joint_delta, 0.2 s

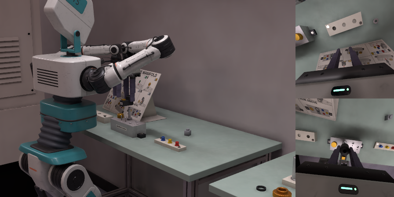R joints 126 39 -105 125 -62 83 -92, 327 -133 993, 0 -1 -100, -13 -99 1, 37. L joints 100 30 -89 95 99 -95 -131, 463 112 957, 0 0 -100, 30 96 0, 37. Torso joints 311. Base. Camera -1121 -1632 1462, 71 67 -22, 69 -73 0

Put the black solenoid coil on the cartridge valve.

R493500500503494496502490 L500500500501500500500500 B500500500
